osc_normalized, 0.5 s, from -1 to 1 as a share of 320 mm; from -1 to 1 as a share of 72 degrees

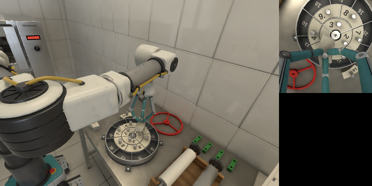R 402 -561 123, 1 1 -100, 4 100 1, 9, tips 0 -12 199, 9 5 199, -9 5 199. Base. Camera 6 -819 543, 70 50 -51, 61 -79 7

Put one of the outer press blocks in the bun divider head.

[-0.052, -0.189, -0.077, -0.001, -0.001, -0.121, 1.00, 0.000, 0.000, 0.000, 0.000, 0.000, 0.000, 0.000, 0.000, 0.000, 0.000, 0.000, 0.000]
